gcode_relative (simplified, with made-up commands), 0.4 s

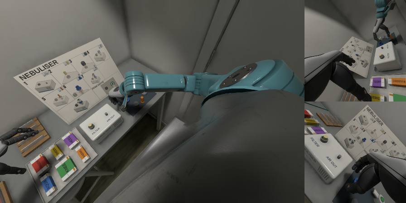R 441 -181 108, 1 0 -100, 97 22 1, 45, tips 15 17 125, 23 77 126, 7 77 125. L 457 161 197, 22 -26 -94, -61 71 -34, 96, tips 15 12 123, 21 -106 124, 4 -106 125. Base. Camera 103 -53 596, 39 -42 -82, -73 -68 0

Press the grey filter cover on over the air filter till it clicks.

T1 G91 G1 X-7.4 Y-68.7 Z-20.2 A-0.2 B0.3 C0.1 S45.6
